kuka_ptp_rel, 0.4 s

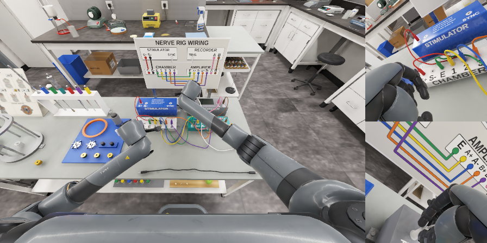R joints 46 14 -44 68 0 -72 61, 719 -67 124, 12 -12 -99, 97 -18 14, 5, tips 15 39 123, 25 59 125, 6 63 126, -14 43 56. L joints 4 42 -39 130 -1 -92 75, 463 200 110, -1 0 -100, -91 -42 1, 9, tips 17 -29 108, 26 -64 109, 6 -44 75, -13 -40 66. Torso joints 713. Base. Head 0 52. Camera 127 0 661, 62 0 -79, 0 -100 0

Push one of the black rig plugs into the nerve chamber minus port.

R: PTP_REL {A1 -8.81, A2 4.26, A3 3.36, A4 22.07, A5 -0.21, A6 -4.45, A7 0.79}
R: GRIP(27.8)
R: SET_thumb({thumb_x 2.0, thumb_y -12.9, thumb_z 0.0})
R: SET_index({index_x 1.4, index_y 10.9, index_z -0.3})
R: SET_middle({middle_x 0.0, middle_y 5.8, middle_z 0.3})
R: SET_ring({ring_x 0.0, ring_y -1.3, ring_z 8.3})
L: PTP_REL {A1 -5.69, A2 0.86, A3 -3.31, A4 0.37, A5 -5.69, A6 3.54, A7 3.34}
L: GRIP(9.3)
